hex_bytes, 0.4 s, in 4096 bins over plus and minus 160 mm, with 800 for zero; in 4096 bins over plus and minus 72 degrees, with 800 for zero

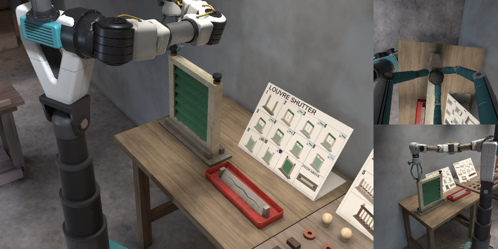R -50 825 1774, 0 100 0, 98 0 19, 34, tips 0 -24 198, 23 8 199, -16 15 199. Base. Camera 1206, 0 56 83, 100 0 0

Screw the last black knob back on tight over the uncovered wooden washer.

800800800800800800B618007BA8108378527FC77A805802800800800
